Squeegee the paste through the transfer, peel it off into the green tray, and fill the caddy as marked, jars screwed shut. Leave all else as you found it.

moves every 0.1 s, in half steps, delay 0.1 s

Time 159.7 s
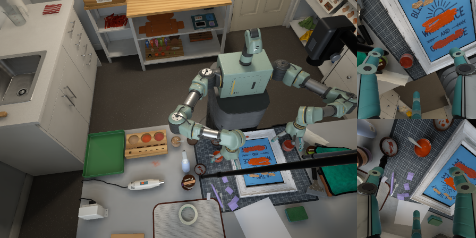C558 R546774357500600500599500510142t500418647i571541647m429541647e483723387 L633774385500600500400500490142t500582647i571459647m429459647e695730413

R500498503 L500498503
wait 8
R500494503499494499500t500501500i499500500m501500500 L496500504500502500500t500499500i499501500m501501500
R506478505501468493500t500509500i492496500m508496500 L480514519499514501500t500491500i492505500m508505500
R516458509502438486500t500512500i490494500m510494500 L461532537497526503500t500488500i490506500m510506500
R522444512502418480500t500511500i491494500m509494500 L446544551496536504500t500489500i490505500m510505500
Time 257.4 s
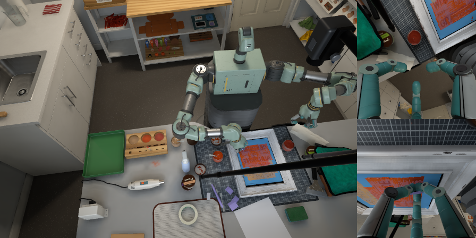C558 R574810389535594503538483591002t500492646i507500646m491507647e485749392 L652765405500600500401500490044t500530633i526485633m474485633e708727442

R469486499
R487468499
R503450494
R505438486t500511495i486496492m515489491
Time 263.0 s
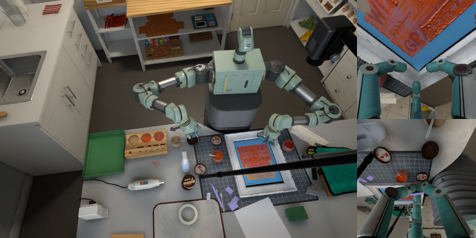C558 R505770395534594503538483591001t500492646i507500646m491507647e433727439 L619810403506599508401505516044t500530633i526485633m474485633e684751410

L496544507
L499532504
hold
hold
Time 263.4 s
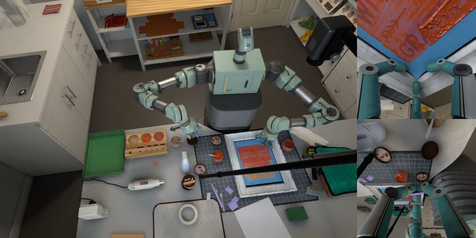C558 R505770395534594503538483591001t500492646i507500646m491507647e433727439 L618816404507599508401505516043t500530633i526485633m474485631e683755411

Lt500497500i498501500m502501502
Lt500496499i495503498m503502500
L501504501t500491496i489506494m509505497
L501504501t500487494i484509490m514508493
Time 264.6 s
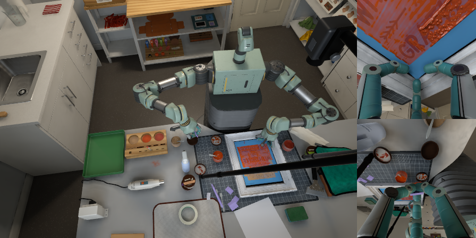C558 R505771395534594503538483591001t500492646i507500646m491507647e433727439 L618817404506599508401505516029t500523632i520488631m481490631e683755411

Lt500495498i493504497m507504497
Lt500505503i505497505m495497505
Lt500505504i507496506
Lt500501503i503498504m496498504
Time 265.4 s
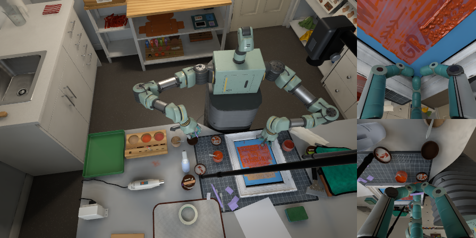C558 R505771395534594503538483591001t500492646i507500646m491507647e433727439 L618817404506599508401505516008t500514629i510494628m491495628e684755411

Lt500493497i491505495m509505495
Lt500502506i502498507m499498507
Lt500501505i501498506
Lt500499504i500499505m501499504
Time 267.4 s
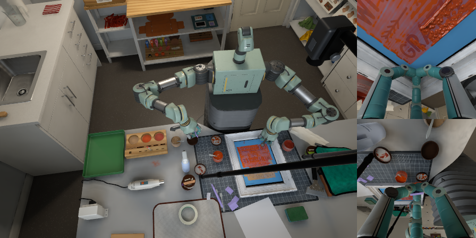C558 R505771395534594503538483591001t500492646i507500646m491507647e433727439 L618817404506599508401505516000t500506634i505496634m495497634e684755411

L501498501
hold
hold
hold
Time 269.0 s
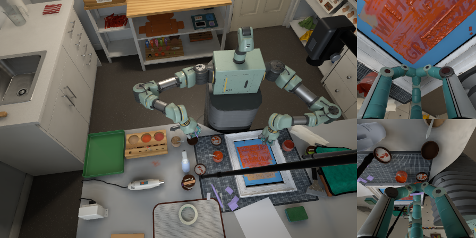C558 R505770395534594503538483591001t500492646i507500646m491507647e433727439 L616809399501600500401501516000t500506634i505496634m495497634e684751411

L487448472486500509500t500495496i493505494m507503494
L487448472486500509500t500497497i496504496m505502495
L487448472486500509500t500498498i498503497m503501497
L486448474486500509500i497504496m504501496
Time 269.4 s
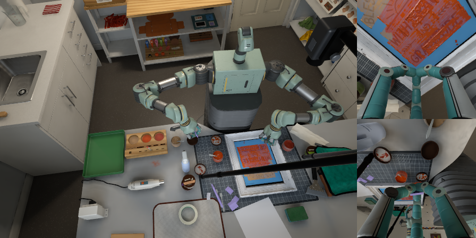C558 R505770395534594503538483591001t500492646i507500646m491507647e433727439 L613800394496600492401497516000t500506634i506496634m494496635e685747410

L483446471485500511500t500497497
L480442468485500511500
L480440466482500511500
L478438464482500511500
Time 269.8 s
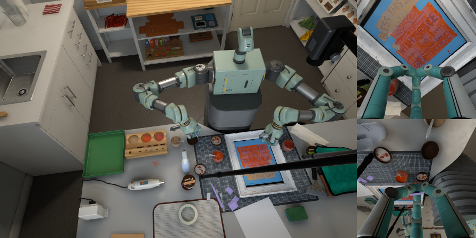C558 R505770395534594503538483591001t500492646i507500646m491507647e433727439 L610790388490598483402492516000t500507633i506496633m494496634e685743409

L478438464481500512500
L477438466481502512500t500498498
L477440466482502511500i497503497
L476440464482500511500
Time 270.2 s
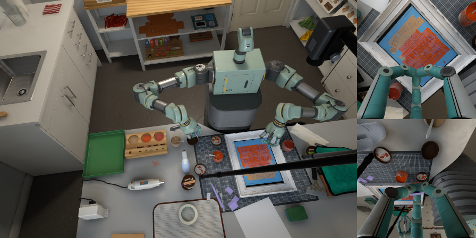C558 R505771395534594503538483591001t500492646i507500646m491507647e433727439 L605779381483594471402487518000t500507633i506496633m494496634e684738408

L477442463482500511500
L477440460482500511500
L475440459482500511500
L472440456482500511500
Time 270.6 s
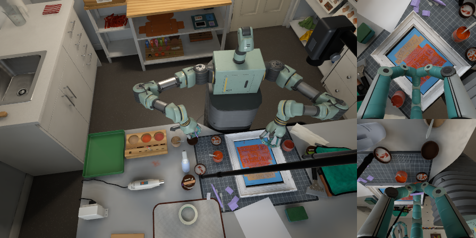C558 R505771395534594503538483591001t500492646i507500646m491507647e433727439 L601769373477589461403483519000t500507632i506496633m494496633e682735407

L472442456482500511500e477490484
L472442456483500509500e475490483
L472442456483500509500
L472442456483500509500
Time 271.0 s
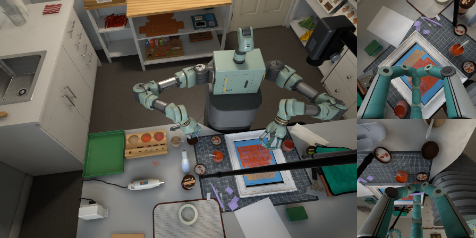C558 R505771395534594503538483591001t500492646i507500646m491507647e433727439 L595758365471583453404479521000t500507632i506496633m494496633e678732404

L472440456482500511500m504502497
L472440456482500511500
L472442456482500511500
L472442456483500509500i497503497
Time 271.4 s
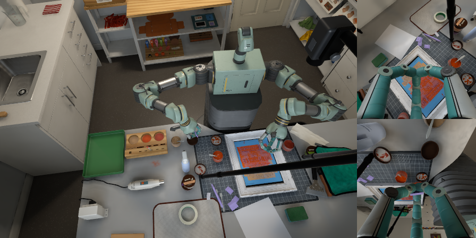C558 R505770395534594503538483591001t500492646i507500646m491507647e433727439 L590748356467576444406476524000t500507632i506496633m494496633e674729401

L474442457483500509500
L476440462483500509500
L481438467485500511500m503502497
L483434471485500511500
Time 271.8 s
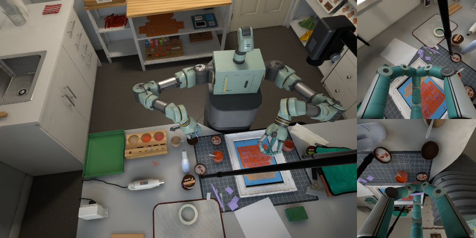C558 R505771395534594503538483591001t500492646i507500646m491507647e433727439 L585738348462568437407473526000t500507632i506496633m494496633e670726399

L488428478488500508500i498503498
L492424485489500506500
L498422496490500505500
L504426504492498506500e493472502
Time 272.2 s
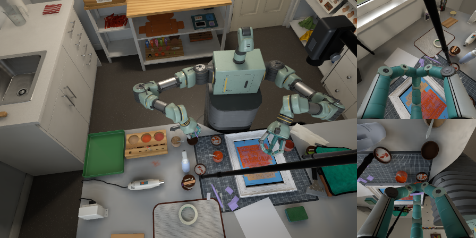C558 R505771395534594503538483591001t500492646i507500646m491507647e433727439 L582725343459562432409471528000t500507632i506496633m493496633e667722398

L515432516495490506500e496470504
L524440527499480504500t500498499e498460509
L534448539504462504500e498436517
L542456549509446502500
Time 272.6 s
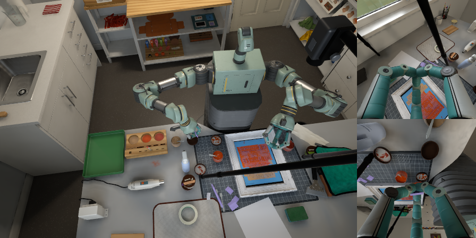C558 R505771395534594504538483591001t500492646i507500646m491507647e433727439 L585713346463559428408469522000t500507632i507496633m493496633e666715399

L549464559510436504500
L554470565507434504500e492394544
L557474568503434506500e494390557
L560474568500434506500e490386567
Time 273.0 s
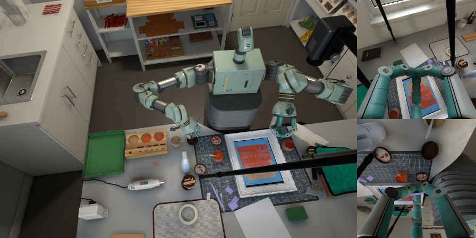C558 R505770395534594504538483591001t500492646i507500646m491507647e433727439 L594707356490562422407466484000t500507632i507496633m493496633e665699405

L560476568497434506500e482390573
L558474567496434504500e477396576
L557476565492436503500e471404576
L554476560489440503500e468418574
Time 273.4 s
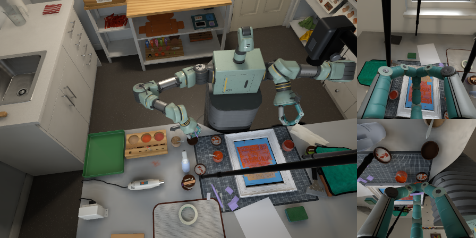C558 R505771395534594504538483591001t500492646i507500646m491507647e433727439 L605703367521560423422462450000t500507632i507496633m493496633e663678418

L540484542490458502500e476442554
L522490523496476502500e485468532
Li498502498
hold
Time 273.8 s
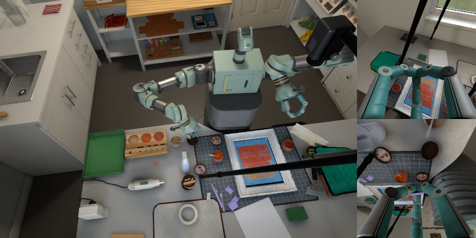C558 R505770395534594503538483591001t500492646i507500646m491507647e433727439 L612700374538557427437458434000t500507632i507496633m493496633e659666429

L503498503
hold
hold
hold
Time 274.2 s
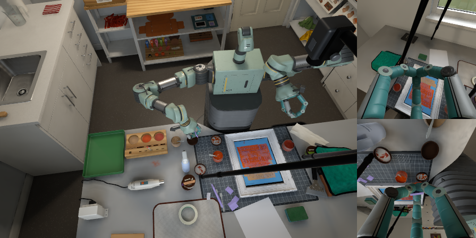C558 R505771395534594504538483591001t500492646i507500646m491507647e433727439 L612700374539557428438458434000t500507632i507496633m493496633e659666430

hold
hold
hold
Lm503501498
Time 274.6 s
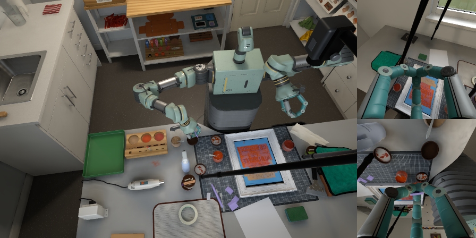C558 R505771395534594503538483591001t500492646i507500646m491507647e433727439 L612700374539557428437459434000t500507632i507496633m493496633e659666430

hold
L502502504501502499500t500499499
L503536511513506495500t500504500i503499499m498498499
L507576522528514490500t500516502i514493500m487492500
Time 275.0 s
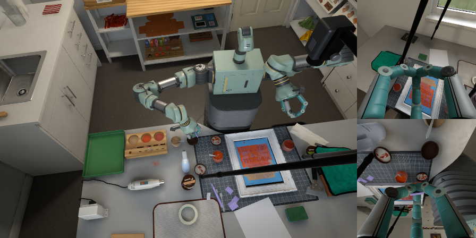C558 R505771395534594503538483591001t500492646i507500646m491507647e433727439 L612701375538557428437459434000t500508632i507496633m493496633e659666430

L510606528540520488500t500524500i521489500m480488500
L511616532543524488500t500520500i519490500m482489500
L511618532543524491500i511494500m489494500
L510618534543526491500t500503500i504497500
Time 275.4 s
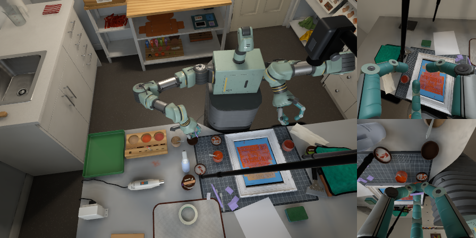C558 R505771395534594503538483591001t500492646i507500646m491507647e433727439 L613720379535570438427480435044t500531633i526486632m475485633e662672424

L509616532542526492500i500499500m499500500
L509616532541528494500t500499500
L509616532539530495500e525582452
L510616531541530497500t500499500
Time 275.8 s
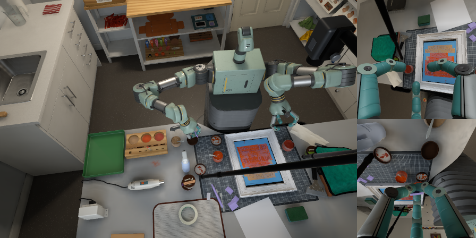C558 R505771395534594503538483591001t500492646i507500646m491507647e433727439 L614742385530583453416499446048t500532633i528484632m473484633e666683416

L510618531540532498500i499500500
L511618532538532500500t500498500i499501500m501501500
L510618534538532502500
L509616532537532504500t500499500
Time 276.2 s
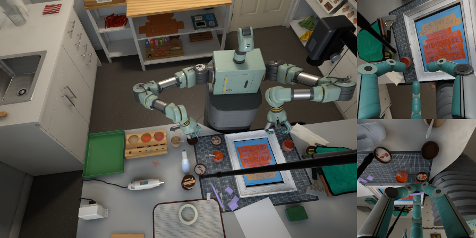C558 R505771395534594503538483591001t500492646i507500646m491507647e433727439 L616764391523592469407512465046t500531633i527485632m473484633e671699408

L509618532537534504500
L510618531536536505500
L510618531536536508500
L510616531533534511500
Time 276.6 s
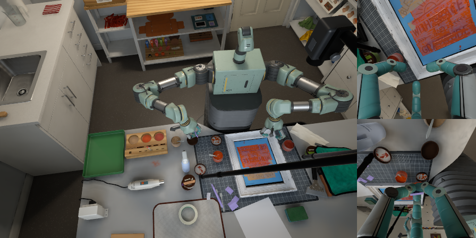C558 R505771395534594503538483591001t500492646i507500646m491507647e433727439 L617786397516598487402515489045t500530633i527485632m474485633e676715405

L508614529532534513500
L508608529529532513500
L507578522520524510500
L505542513510514507500
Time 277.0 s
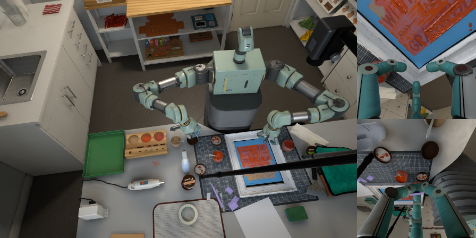C558 R505770395534594503538483591001t500492646i507500646m491507647e433727439 L618807403508600505401508512045t500530633i527485632m474485633e681730406

L502512504
hold
L500498503500500500500
hold
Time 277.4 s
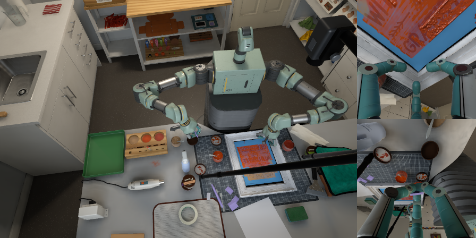C558 R505770395534594503538483591001t500492646i507500646m491507647e433727439 L618810403506600507401505516045t500530633i527485632m474485633e682734407

hold
hold
hold
hold
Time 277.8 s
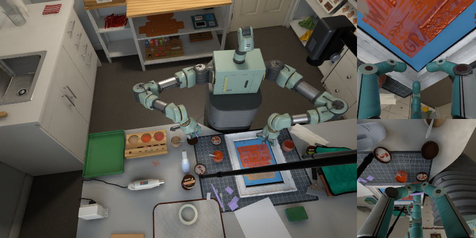C558 R505770395534594503538483591001t500492646i507500646m491507647e433727439 L618810404507600507401505516045t500530633i527485632m474485633e682734407

hold
hold
L499516504
L499534507
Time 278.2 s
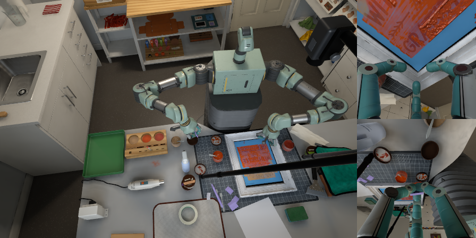C558 R505770395534594503538483591001t500492646i507500646m491507647e433727439 L618810404507600507401505516045t500530633i527485632m474485633e682734407

L499540507
L499530504
L500516503
hold
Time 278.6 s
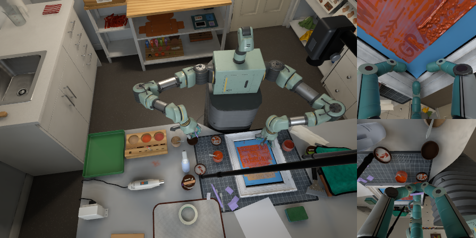C558 R505770395534594503538483591001t500492646i507500646m491507647e433727439 L618816404507599508401505516044t500530633i527485632m475485631e681739406

hold
hold
Lt500498500i497501500m501502502
hold
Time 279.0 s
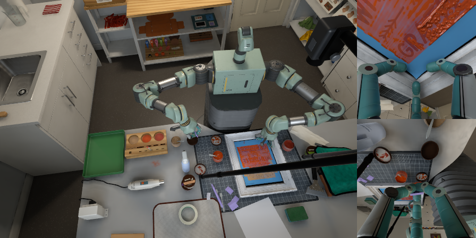C558 R505770395534594503538483591001t500492646i507500646m491507647e433727439 L618816405507599508402506516044t500530633i527485632m475485631e681739406

Lt500497499i499500499m500500501
Lt500493497i494503497m505504499
Lt500491496i490506495m509506497
Lt500489495i486508493m513508494
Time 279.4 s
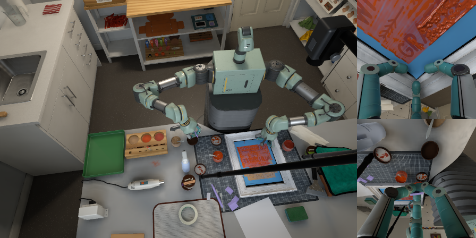C558 R505771395534594503538483591001t500492646i507500646m491507647e433727439 L618817404507599508402506516034t500524631i522487630m478487630e681739406

Lt500490495i487508492m514508492
Lt500506504i506496505m496497504
Lm491494508
Lm488493509
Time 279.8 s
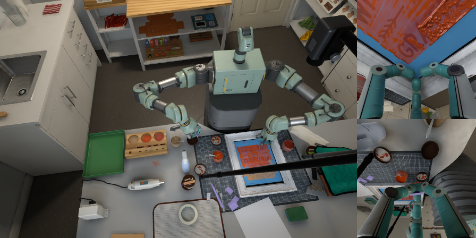C558 R505770395534594503538483591001t500492646i507500646m491507647e433727439 L618817404507600507401505516020t500519630i514492628m485491628e681739406

Lm495497502
Lt500502501m496498502
Lt500502501m496498502
Lm496498502
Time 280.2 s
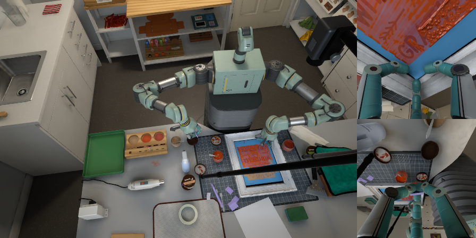C558 R505771395534594503538483591001t500492646i507500646m491507647e433727439 L618817404507600507401505516032t500524632i521487632m480488632e681739406

Lt500498501i498502501m500500502
Lt500494498i494504497m505503498
Lt500490495i488508492m512507493
Lt500487492i484510488m517510488
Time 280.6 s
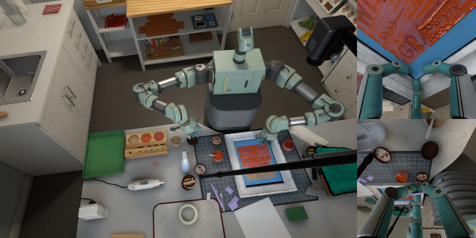C558 R505771395534594503538483591001t500492646i507500646m491507647e433727439 L618817404507600507401505516025t500521631i517490631m482490631e681739406

Lt500503502i504498503m496498503
Lt500506504i505497506m495497506
Lt500505505i508495507m491494508
Li501499502m499499502
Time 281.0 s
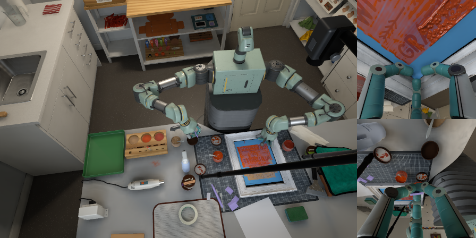C558 R505770395534594503538483591001t500492646i507500646m491507647e433727439 L618817404507600507401505516019t500519631i515492631m485492631e681739406

Lt500495498i494503497m507504497
Lt500490495i486507492m514508491
Lt500487493i484509488m516510488
Li488507492m512507492
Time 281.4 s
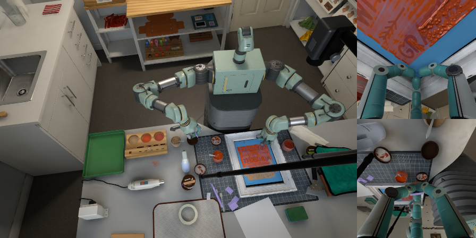C558 R505770395534594503538483591001t500492646i507500646m491507647e433727439 L618817404507600507401505516004t500512629i507496627m492496627e681739406

Lt500496499i494503498m506502498
Lt500499501i497501501m503501501
Lt500500501i498500501m502500501
Lt500500502i499500502m501499502
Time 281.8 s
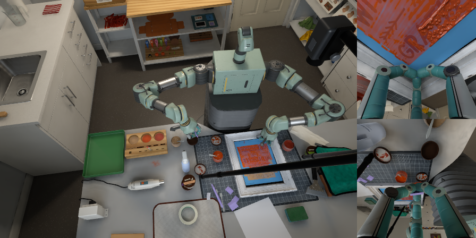C558 R505770395534594503538483591001t500492646i507500646m491507647e433727439 L618817404507600507401505516001t500510629i507497628m493497628e681739406

Li500499502m500499502
Lt500497499i496502498m504501498
Lt500492495i489505492m511505492
Lt500489493i486508488m514508488
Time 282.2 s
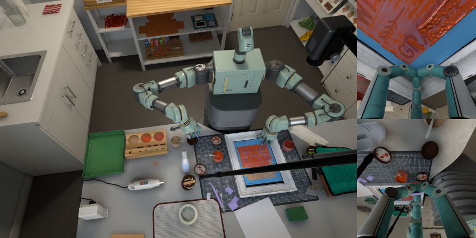C558 R505770395534594503538483591001t500492646i507500646m491507647e433727439 L618817404507600507401505516001t500509630i507497630m493497630e681739406

Li486507489m514507489
Lm514507489
Lt500490493i486507489
Lm515508489
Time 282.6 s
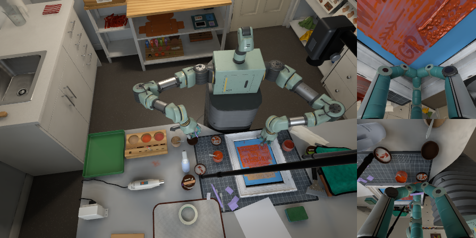C558 R505771395534594503538483591001t500492646i507500646m491507647e433727439 L618817404507600507401505516000t500508631i506497630m493497630e681739406

Lt500489492m515508488
L501494501i485507489
L499486499i485507488
L497478494
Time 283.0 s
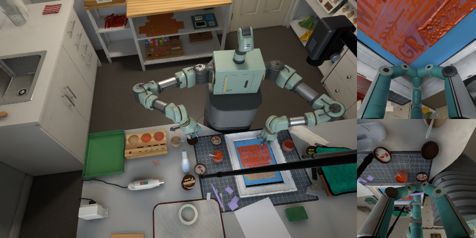C558 R505771395534594503538483591001t500492646i507500646m491507647e433727439 L618817404507600507401505516000t500508631i506498630m493497631e681739406

L495476493m516508487
L494474492t500489492
L494476492
L495478493
